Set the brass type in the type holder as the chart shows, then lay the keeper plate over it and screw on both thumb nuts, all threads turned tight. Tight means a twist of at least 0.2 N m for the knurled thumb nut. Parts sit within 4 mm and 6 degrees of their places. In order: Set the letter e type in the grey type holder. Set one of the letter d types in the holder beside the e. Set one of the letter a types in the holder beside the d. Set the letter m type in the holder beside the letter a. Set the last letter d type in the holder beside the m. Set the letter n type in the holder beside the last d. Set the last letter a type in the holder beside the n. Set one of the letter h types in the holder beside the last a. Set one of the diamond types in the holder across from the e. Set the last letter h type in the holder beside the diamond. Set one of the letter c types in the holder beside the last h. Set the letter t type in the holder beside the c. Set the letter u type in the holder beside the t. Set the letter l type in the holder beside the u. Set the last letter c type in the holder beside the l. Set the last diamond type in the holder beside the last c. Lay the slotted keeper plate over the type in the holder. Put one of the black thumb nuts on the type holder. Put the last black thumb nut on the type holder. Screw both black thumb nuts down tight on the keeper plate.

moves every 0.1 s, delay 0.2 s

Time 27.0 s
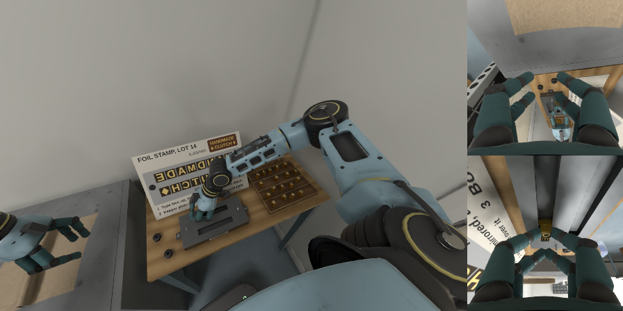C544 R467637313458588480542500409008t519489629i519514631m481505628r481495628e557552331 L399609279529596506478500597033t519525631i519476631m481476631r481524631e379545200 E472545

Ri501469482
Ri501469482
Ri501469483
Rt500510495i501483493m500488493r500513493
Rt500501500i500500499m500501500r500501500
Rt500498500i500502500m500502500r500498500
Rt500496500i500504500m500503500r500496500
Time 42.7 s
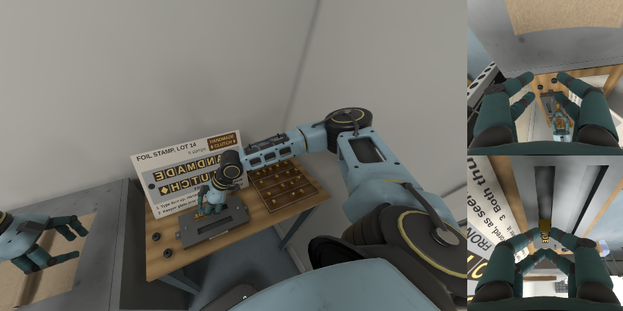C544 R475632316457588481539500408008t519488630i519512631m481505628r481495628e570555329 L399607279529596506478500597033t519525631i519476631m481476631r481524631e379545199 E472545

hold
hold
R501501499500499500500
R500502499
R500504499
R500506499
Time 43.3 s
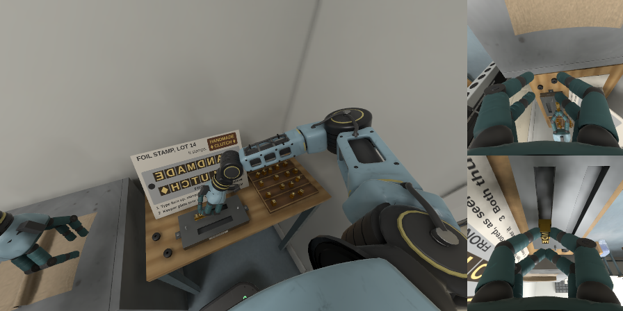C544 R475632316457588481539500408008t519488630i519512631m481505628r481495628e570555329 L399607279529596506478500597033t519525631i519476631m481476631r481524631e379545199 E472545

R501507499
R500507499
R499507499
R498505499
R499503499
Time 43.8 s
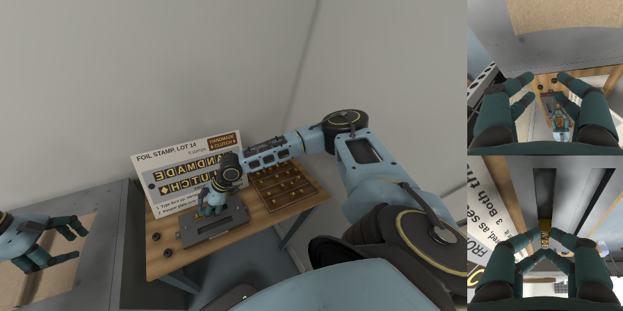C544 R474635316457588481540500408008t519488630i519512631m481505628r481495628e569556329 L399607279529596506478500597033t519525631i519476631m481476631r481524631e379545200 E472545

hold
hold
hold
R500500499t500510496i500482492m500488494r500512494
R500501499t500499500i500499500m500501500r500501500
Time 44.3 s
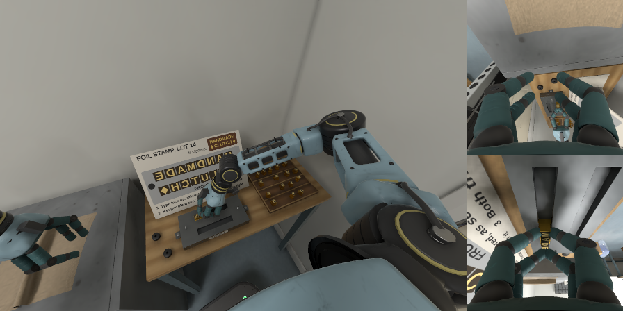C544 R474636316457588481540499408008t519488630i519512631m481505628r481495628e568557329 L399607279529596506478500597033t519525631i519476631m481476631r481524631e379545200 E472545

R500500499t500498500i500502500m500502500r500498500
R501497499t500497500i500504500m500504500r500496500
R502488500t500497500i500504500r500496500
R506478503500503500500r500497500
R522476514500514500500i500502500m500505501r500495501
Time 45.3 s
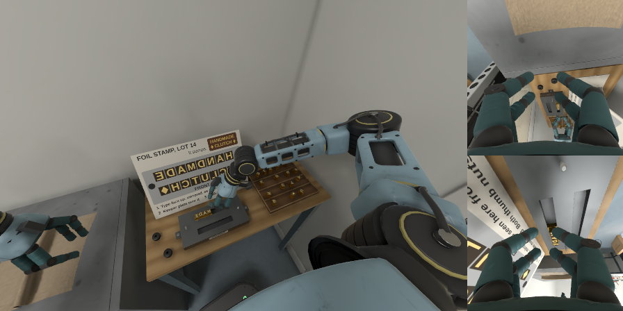C544 R486628324453588494512500401020t519482631i519518631m481515630r481485630e581554324 L399607279529596506478500597033t519525631i519476631m481476631r481524631e379545199 E472545

R565500541500543499500
R565500540500543499500m500501500
R566500540500543499500
R566500540500543499500
R567500540500543499500
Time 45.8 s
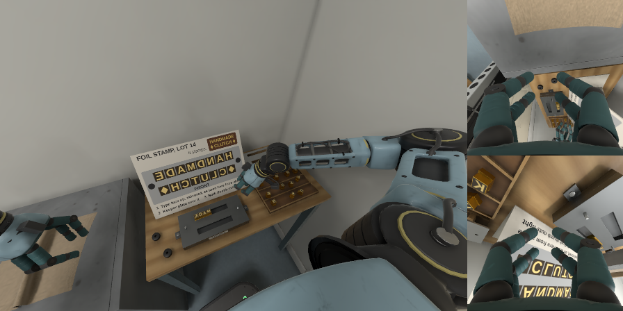C544 R511628341458588520456499410020t519482631i519518631m481518631r481482631e602554309 L399607279529596506478500597033t519525631i519476631m481476631r481524631e379545200 E472545

R566501539501543499500
R565503538501542499500
R561506535501539499500e507502486
R549509527500531500500
R534511519501522500500
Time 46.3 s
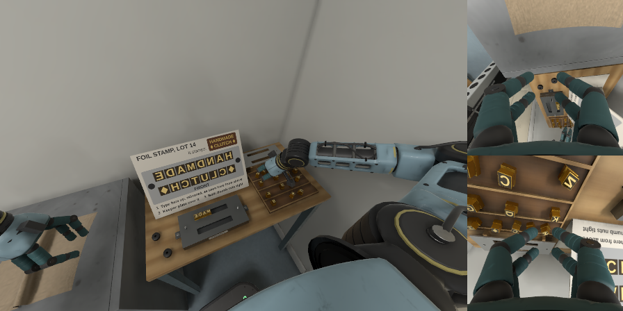C544 R537628358476588540414500449020t519482631i519518631m481518631r481482631e610554297 L399607279529596506478500597033t519525631i519476631m481476631r481524631e379545200 E472545

R520509510500513499500
hold
hold
hold
hold
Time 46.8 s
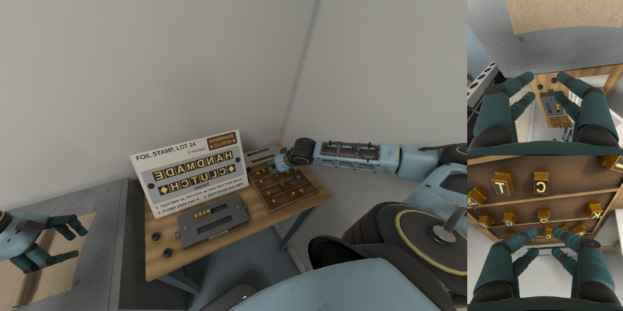C544 R548631364487589545404500472020t519482631i519518631m481518631r481482631e611554295 L399606279528596506478500597033t519525631i519476631m481476631r481524631e379544200 E472545

R502505498
R503512497501501500500i500498500r500501500
R503516497t500504499i500493498m500494498r500506498
R502516498t500504500i500495500m500496500r500504500
R501512499t500504500i500495500r500504500
R500508499t500503501i500501501m500498501r500503501
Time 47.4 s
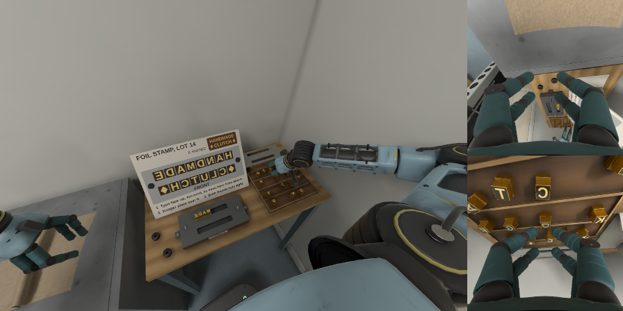C544 R549634364488588545404500473017t519483631i519516631m481517630r481483631e611554296 L399606279528596506478500597033t519525631i519476631m481476631r481524631e379544200 E472545

Rt500499501i500501500m500497501r500503501
Rm500496500r500504500
Rt500505498i500491497m500494498r500506498
R501498499t500514494i500479491m500483492r500517492
R501490499t500521489i500469483m500474484r500526484
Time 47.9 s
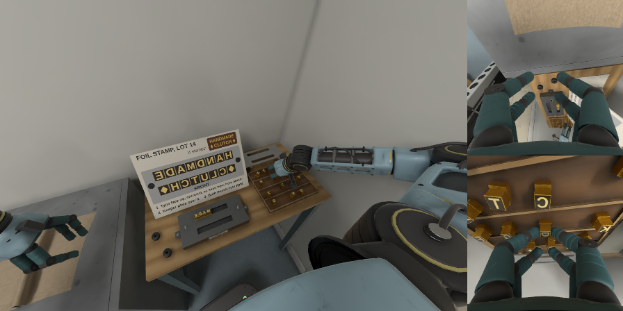C544 R549637364488588545404500473014t519485632i519515631m481512631r481489631e610554297 L399606279529596506478500597033t519525631i519476631m481476631r481524631e379544200 E472545

R498480498500499500500t500521489i500468481m500476484r500524484
R486470491500491500500m500477485
R471465482500481500500i500468480
R453471472500468500500
R441481464500460500500i500467480
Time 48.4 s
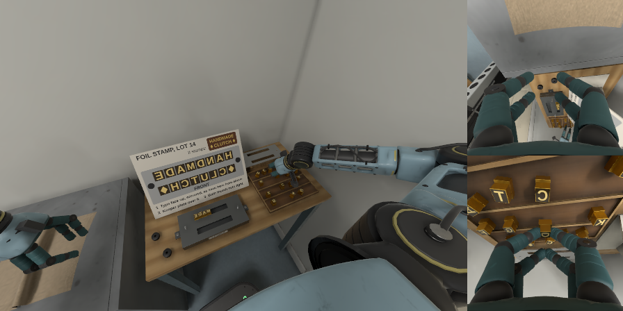C544 R548633363487588545404500471009t519488630i519513631m481505628r481495628e611554295 L399606279528596506478500597033t519525631i519476631m481476631r481524631e379544200 E472545

R433491459500454501500
R430496456499452501500
R430499455499451501500e479500534
R429499454500450501500e471497541
R430499454500450501500e463495545
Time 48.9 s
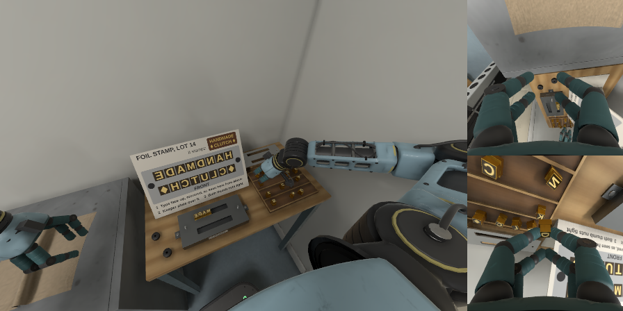C544 R526625350467589533431501428008t519488630i519513631m481505628r481495628e609554299 L399606279528596506478500597033t519525631i519476631m481476631r481524631e379544200 E472545

R430499453500450500500
R431500453500450500500
R432501453500450500500
R438505457499455501500
R448510463499462501500e442503531
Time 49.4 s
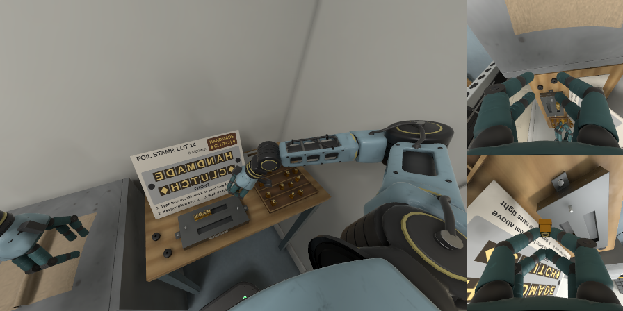C544 R497626332454589504491500400008t519488630i519513631m481505628r481495628e594553316 L399607279528596506478500597033t519525631i519476631m481476631r481524631e379545200 E472545

R465514474499474501500e458505520
R482516485e473505511
R494512493
hold
hold
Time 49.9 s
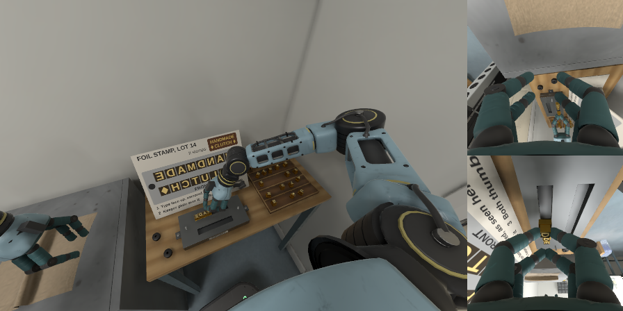C544 R479630318457589482538499407008t519488630i519513631m481505628r481495628e575554327 L399607279529596506478500597033t519525631i519476631m481476631r481524631e379545199 E472545

hold
hold
R500503499501498500500
R499505499501497501500
R499507499
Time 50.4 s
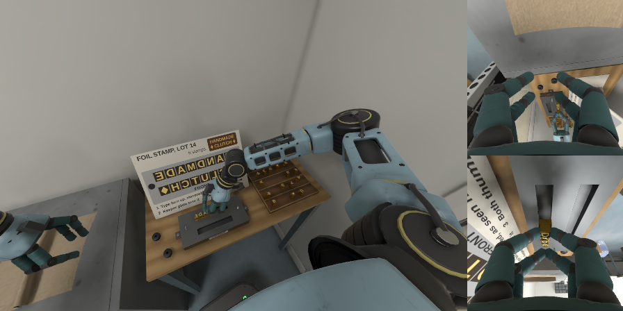C544 R478632318457588481539499408008t519488630i519513631m481505628r481495628e573555327 L399607279529596506478500597033t519525631i519476631m481476631r481524631e379545199 E472545

R500507499500498500500
R501507499
R500507499
R499507499500500500500
R498505498
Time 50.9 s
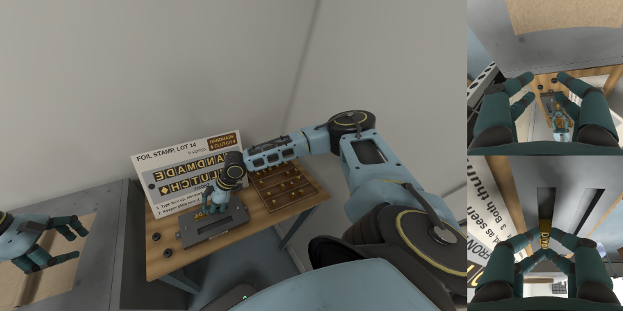C544 R478635317458588480542500409008t519488630i519513631m481505628r481495628e572556328 L399607279529596506478500597033t519525631i519476631m481476631r481524631e379545200 E472545

hold
hold
hold
R500502499t499515494i500474486m500482490r500518490
Rt500505498i500491496m500494497r500506497
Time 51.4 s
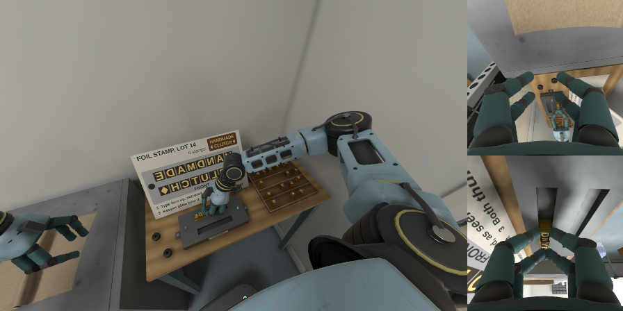C544 R477636317458588480542500409008t519488630i519513631m481505628r481495628e571557328 L399607279529596506478500597033t519525631i519476631m481476631r481524631e379545200 E472545

Rt500499500i500501500m500501500r500499500
R501499499t500497500i500503500m500503500r500497500
R502489500500501500500t500496500i500504500m500504500r500496500
R505478501501504498500
R515476506502516493500t500499500i500502500
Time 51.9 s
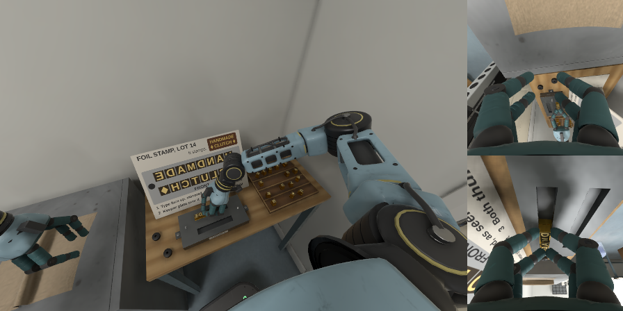C544 R477636317458589480542500409014t519485630i519515631m481508629r481493629e571557328 L399607279529596506478500597033t519525631i519476631m481476631r481524631e379545200 E472545

R527481511504529487500i500502500m500505501r500494501
R537489516504539482500t500499501m500506502r500493502e513485495
R542495519502544481500m500506502r500493502e511486495
R545499521500547483500m500505501
R548501523499549485500t500499500m500503501r500497501
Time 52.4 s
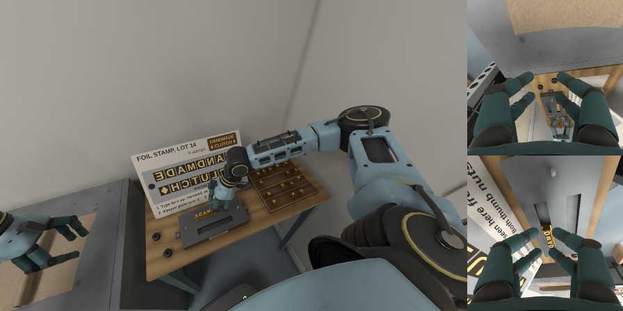C544 R486629321467594495513499401019t519483631i519518631m481514630r481486630e576552327 L399607279529596506478500597033t519525631i519476631m481476631r481524631e379545200 E472545

R552501523498550490500
R554500523499551494500
R556499522501551499500r500499500
R557499521504550503500
R557499519508549506500
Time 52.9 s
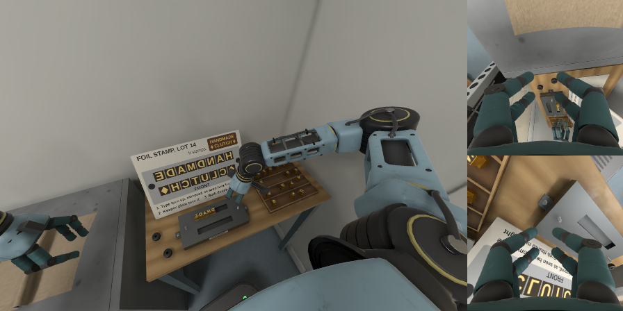C544 R505629331484598510448500414021t519481631i519518631m481518631r481482631e585550322 L399607279529596506478500597033t519525631i519476631m481476631r481524631e379545199 E472545

R557500518512548508500
R554501515516546508500
R550503512518543506500
R539506509516535504500
R528509506512525502500
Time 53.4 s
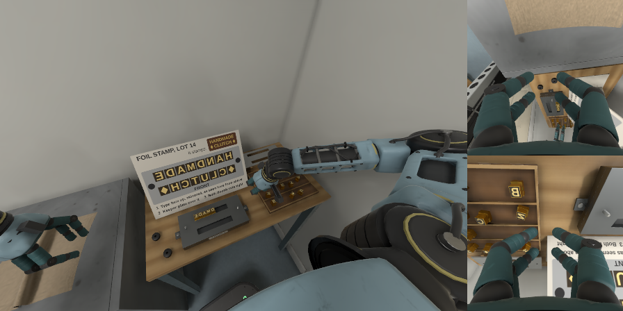C544 R527629339488594532407500464021t519481631i519518631m481518631r481481631e603554306 L399607279529596506478500597033t519525631i519476631m481476631r481524631e379545200 E472545

R516508503507514501500
hold
hold
R501500499501501500500
hold
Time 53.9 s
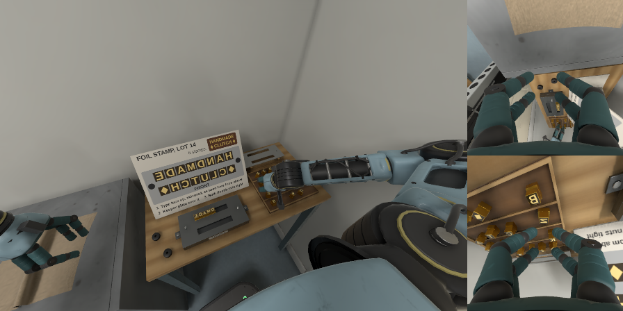C544 R536632342496589546400500492021t519481631i519518631m481518631r481481631e608555300 L399607279529596506478500597033t519525631i519476631m481476631r481524631e379545200 E472545

hold
hold
R501506499
R502512498t500501500m500499500r500501500
R502516498t500504499i500494499m500494498r500506498
R501516499t500505500i500496500m500495500r500505500
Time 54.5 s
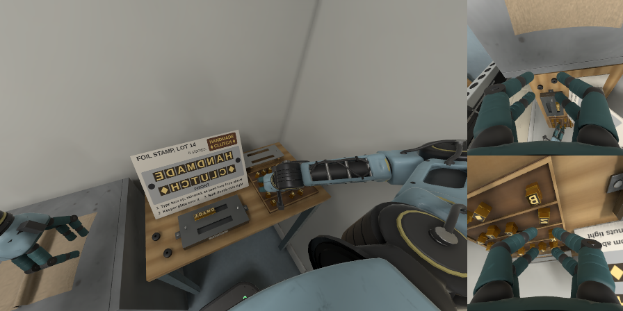C544 R536632342496588547400500492021t519481631i519518631m481518631r481481631e608555301 L399607279529596506478500597033t519525631i519476631m481476631r481524631e379545200 E472545

R500512499t500505500i500496500m500496500r500504500
R500508499t500504501i500497501m500497501r500503501
R500504499t500499500i500501500m500496500r500504500
Rt500505498i500494498m500494498r500506498
Rt500513494i500481492m500483492r500517492
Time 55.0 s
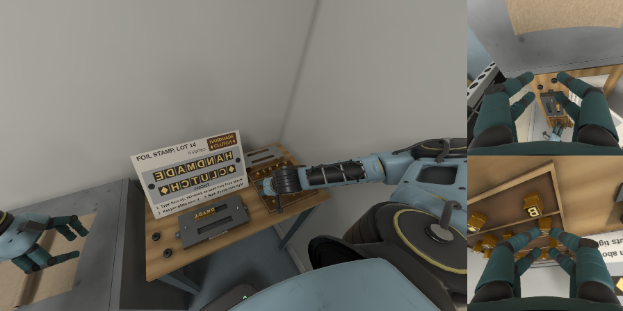C544 R537638342497588547400500492013t519486631i519515631m481513631r481487631e606556303 L399607279528596506478500597033t519525631i519476631m481476631r481524631e379545200 E472545

R500498499t500520490i500471484m500475484r500525484
R500491499t500521489i500469482m500476484r500524484
R499481499499502500500
R490472497494508500500i500469481
R479467494488516500500
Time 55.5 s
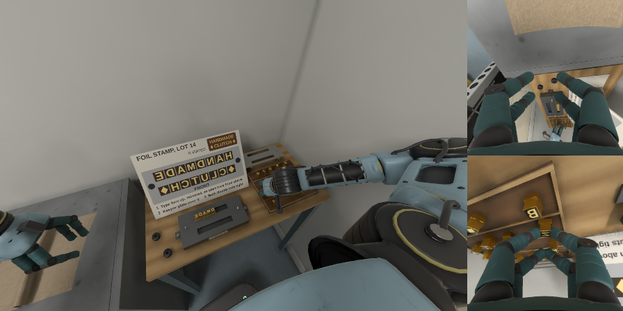C544 R536638342496588547400500492009t519488630i519513631m481505628r481495628e606556303 L399607279529596506478500597033t519525631i519476631m481476631r481524631e379545200 E472545

R465473490481526502500e463490544
R454483486478534503500e449488553
R446491482480540504500e439491553
R442496478485543504500e433495548
R439498474494545502500e425498543
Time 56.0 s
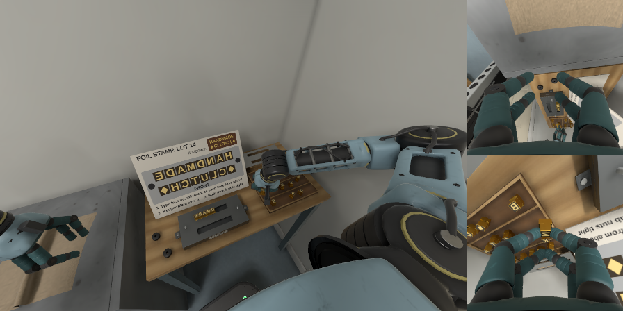C544 R528628339504595531401499516009t519488630i519513631m481505628r481495628e598553312 L399607279528596506478500597033t519525631i519476631m481476631r481524631e379545200 E472545

R438498472502546498500e414501537
R438498471509545492500e401504530
R440500472512542487500e394507519
R446504475513536484500
R455508478512529484500
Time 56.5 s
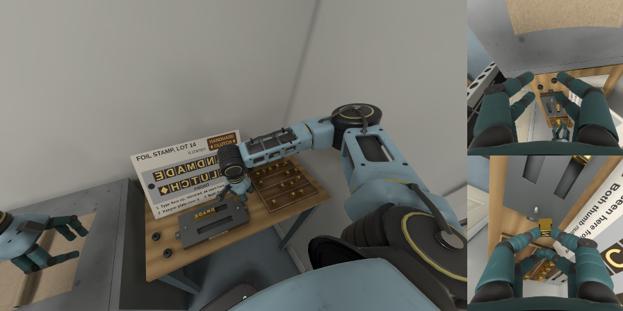C544 R505627330518597517428501570009t519488630i519513631m481505628r481495628e567552329 L399607279528596506478500597033t519525631i519476631m481476631r481524631e379545199 E472545

R470512484508519489500
R485513491505510494500
R496511496
hold
R501503499500500501500
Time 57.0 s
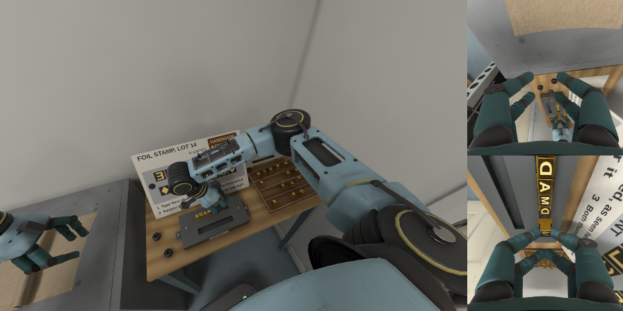C544 R489630322543588518460501592009t519488630i519513631m481505628r481495628e536557330 L399607279529596506478500597033t519525631i519476631m481476631r481524631e380545199 E472545

hold
hold
R501499500
hold
hold
